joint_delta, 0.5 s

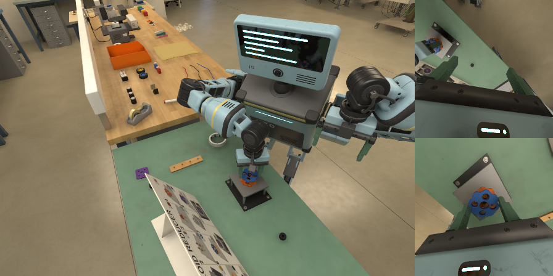R joints 145 9 -99 97 -67 83 47, 440 26 112, 0 -1 -100, 61 -80 1, 62. L joints 168 51 -91 106 130 -114 64, 377 259 320, 0 1 -100, 0 100 1, 110. Torso joints 337. Base. Camera 962 226 809, -59 -44 -68, -56 82 -5

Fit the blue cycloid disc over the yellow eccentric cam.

R489500491507487488505490 B500500500
